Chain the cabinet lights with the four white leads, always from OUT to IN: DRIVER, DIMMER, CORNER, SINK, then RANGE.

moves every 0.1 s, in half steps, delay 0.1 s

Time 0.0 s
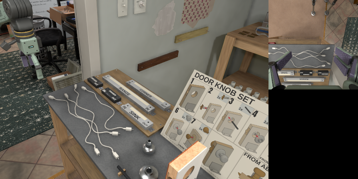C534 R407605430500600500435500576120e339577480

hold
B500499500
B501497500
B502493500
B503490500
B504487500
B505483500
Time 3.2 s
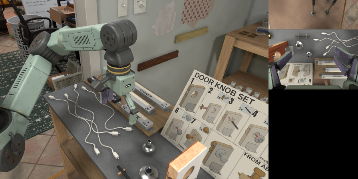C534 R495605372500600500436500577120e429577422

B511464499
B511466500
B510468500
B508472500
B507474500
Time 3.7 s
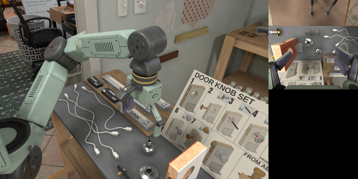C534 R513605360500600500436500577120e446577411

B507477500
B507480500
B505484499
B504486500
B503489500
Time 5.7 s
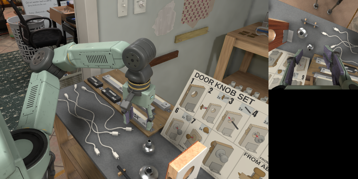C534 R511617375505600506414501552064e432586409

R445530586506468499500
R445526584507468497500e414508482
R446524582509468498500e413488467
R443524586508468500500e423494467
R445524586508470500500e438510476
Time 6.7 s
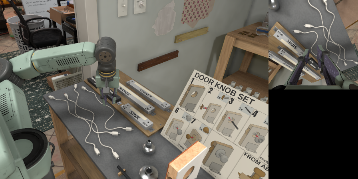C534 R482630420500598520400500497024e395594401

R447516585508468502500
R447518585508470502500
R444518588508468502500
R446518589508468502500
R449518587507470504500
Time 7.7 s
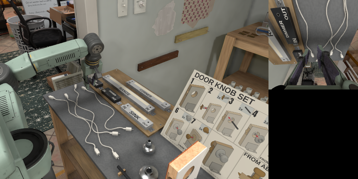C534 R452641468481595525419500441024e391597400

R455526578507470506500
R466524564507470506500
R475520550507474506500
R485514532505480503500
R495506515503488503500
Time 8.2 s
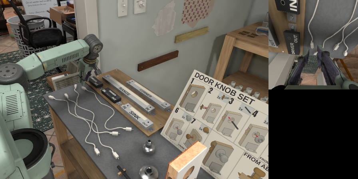C534 R441647485470593524437499422024e398600405

R501502506
hold
hold
hold
R500508500507500508500
R502516500511498515500
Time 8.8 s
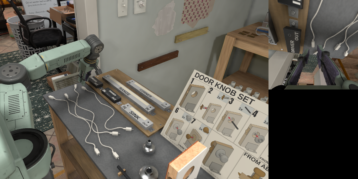C534 R441647486469592523440500420024e400600406

R502524500513498517500
R502528500513498517500
R502534498515498517500
R504536499513498517500
R502530500508500512500
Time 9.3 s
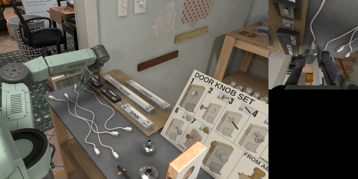C534 R441654486455583533441500419024e401601406

R500518500
R498508500
Re498510502
hold
hold
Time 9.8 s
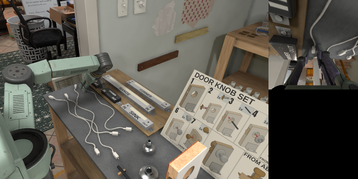C534 R441658486451580536441500419024e402602407

hold
R500502500500500500476
hold
hold
hold
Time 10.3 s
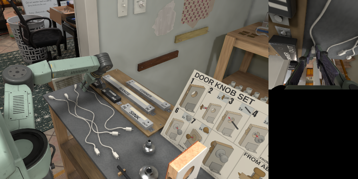C534 R441658486451579535441500419013e402603408

hold
hold
hold
hold
hold
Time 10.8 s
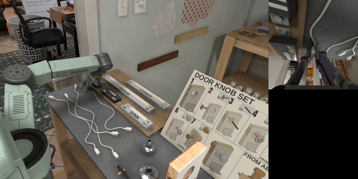C534 R441658486451580535441500419012e402603408

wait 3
R502496500499498496500
R502490502495496493500
R502480502489490485500
R503474505484486478500
R503472505483484474500
R503472507484482470500
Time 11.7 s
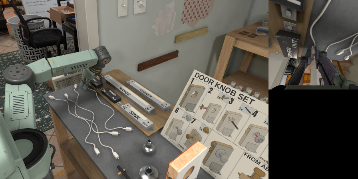C534 R442655487457586527447500415012e403603408

R503472505486482470500
R503472505486482470500
R503472505488484471500
R503474507488482471500
R505476505490482471500
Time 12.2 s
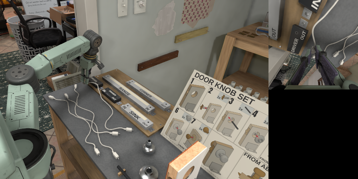C534 R443648488477597510460500409012e405603409

R507476506490484469500
R507476506491484467500
R507478506491482467500
R511480506493482468500
R513482507495482468500
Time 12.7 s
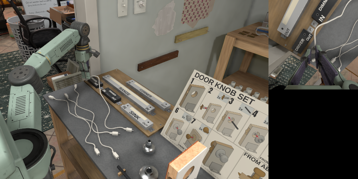C534 R444641490507600498476500403012e407605410

R515488507495482468500
R517492508495484468500
R521498508497484467500
R521502508499482467500
R519506506499482467500
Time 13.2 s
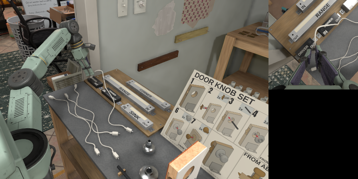C534 R448638491533594496490500401012e405609410

R519508506499482467500
R519512506501482465500
R517512506503484466500
R512512502503484468500
R508512502502486472500
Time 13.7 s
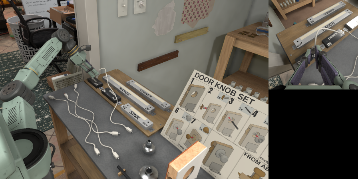C534 R454640493562578505508500400012e395621407

R504508501502490480500
R502504500502494488500
R502502498501496494500
R500500500
hold
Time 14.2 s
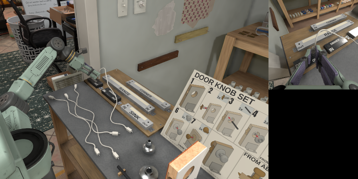C534 R455642493573567512516500401012e389630403

hold
R498510500502500492500
R494518499503500484500
R494522501501500486500
R498518502
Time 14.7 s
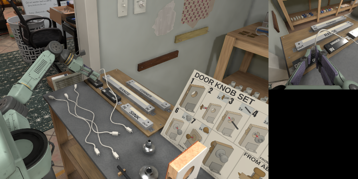C534 R454644493578562513517500401012e388634402

R500516500
R500516500
R498520500
R500526500
R500532500
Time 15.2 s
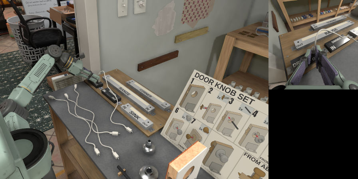C534 R454648493578561513516500401012e388637401

R500536500
R500532500
hold
hold
hold
R502518500
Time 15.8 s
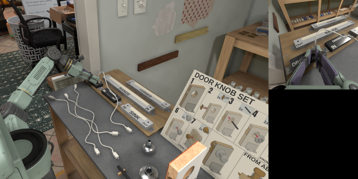C534 R454650493580558514517501401012e387640400

R502508500
R502502500
R500498500
R500498500
hold
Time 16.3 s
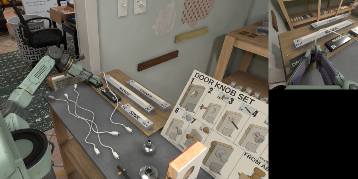C534 R454650493578561513517500401012e388639401

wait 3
R498496500
hold
hold
R498496500500500500512
hold
hold
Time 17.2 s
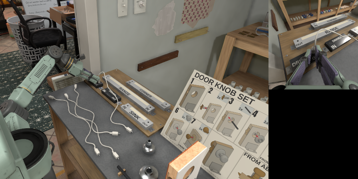C534 R454649493578561513517500401014e388638401

hold
R498500500
R490494498
R481484492500498500500
R475474484500494502500
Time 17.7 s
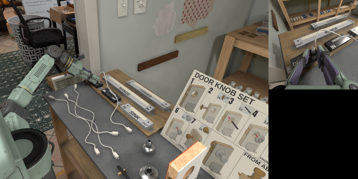C534 R453648493578561513517500401024e387637401

R479470473498486508500
R492472461497478516500
R508478453494470517500
R522486454494468517500
R528494453492468517500
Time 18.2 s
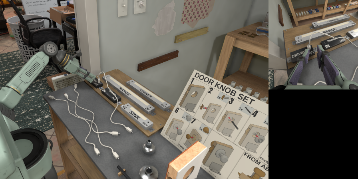C534 R450642487571567521529500404024e377634393

R532494454490468518500
R532496454488468516500
R534496454488468516500
R532498456488468516500
R532498458486468516500e510450508
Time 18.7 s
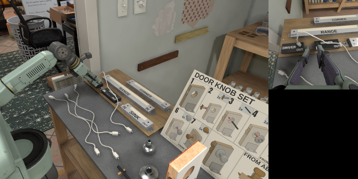C534 R457640474551579534556500417024e372623389

R532498458485468513500
R532498456485468513500
R534498456485468513500
R534498456483466511500
R532498458484466509500
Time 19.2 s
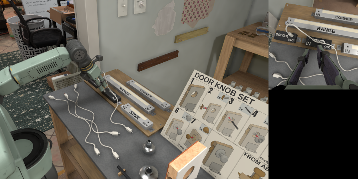C534 R466640463529589536578500437024e377608392

R532498458482468508500
R533498458482468508500
R533498458480468508500
R531500460480468508500
R529500459480468506500
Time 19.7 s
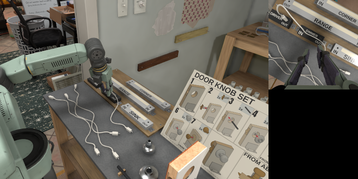C534 R475639450510596527594500466024e388597398

R532500458481466504500
R529500459481468502500
R529502459481468502500
R529504461479468502500
R531504460480466500500
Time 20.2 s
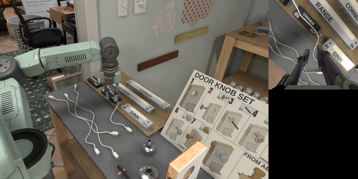C534 R482639441501599513600500492024e399591402

R529506461480468498500
R527508459480468496500
R527508459480466496500
R527510461481468494500
R527512461481468494500
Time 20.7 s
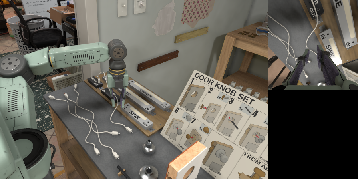C534 R490641429502600493597500525024e404591405

R527516461481468492500
R525518460482468490500
R522520462482468490500
R522520466484468490500e480524500
R518522471484468488500e476530499
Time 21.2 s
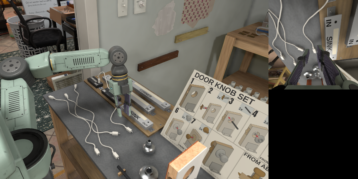C534 R497645418513597479585500552024e403594405

R513520478486470487500
R507514485490476490500
R504508491493482492500
R503504497495490495500
R500502498
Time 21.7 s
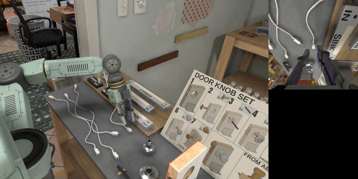C534 R500650413527592473570500571024e397600404

hold
hold
R502516502491500492500
R502530502481498482500
R499536504477496475500
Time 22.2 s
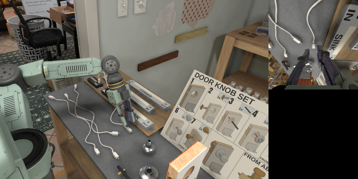C534 R501651413530591471569500572024e396602404

R498532502478496477500
R498522502487498485500
R500514502
R500506500
hold
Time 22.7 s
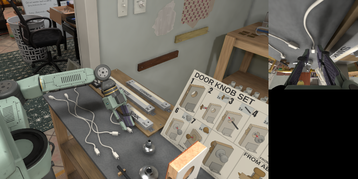C534 R500658413545580459568500574024e390617404

hold
hold
R500502500500500500476
hold
hold
hold
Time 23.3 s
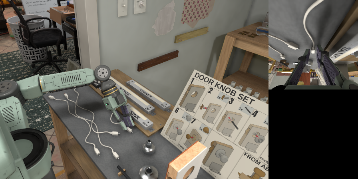C534 R500658413545580459568499574018e390617403

hold
hold
hold
hold
hold
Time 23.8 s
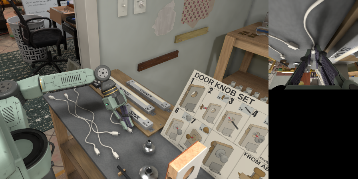C534 R500658413545580459568500574012e390617403

hold
R499494504502504502500
R496484509505508505500
R494474519510514510500
R490466527517522516500
R489464530521526519500
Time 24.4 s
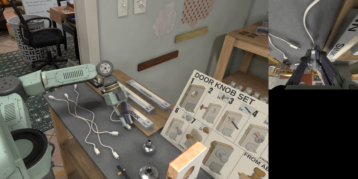C534 R499654416537584460573500568012e393614405

R489464532523528519500
R487468534523528517500
R487470534523528515500
R486472536526528514500
R484474536526528514500
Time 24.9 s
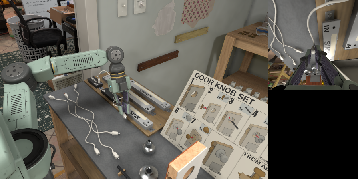C534 R496646424517594471587500550012e403601407

R484478537526528512500
R481482539527528510500
R481486539527528508500
R481488539529528508500
R481490539529528506500
